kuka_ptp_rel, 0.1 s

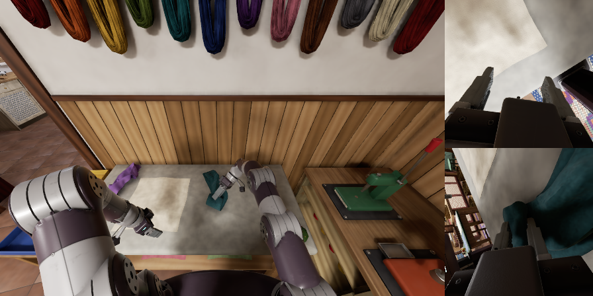R joints -9 83 -11 58 -136 -81 115, 516 36 897, -46 62 -63, 60 -31 -74, 27. L joints 35 -2 47 113 41 23 -118, 336 304 949, 19 -17 -97, -70 -71 -1, 80. Torso joints 737. Base. Camera 52 1 1627, 77 0 -63, 0 -100 0

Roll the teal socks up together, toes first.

R: PTP_REL {A1 -0.29, A2 -1.41, A3 0.30, A4 1.66, A5 -0.56, A6 2.10, A7 -0.49}
R: GRIP(32.6)
L: PTP_REL {A1 -0.05, A2 0.04, A3 -0.03, A4 -0.01, A5 -0.03, A6 -0.01, A7 0.08}
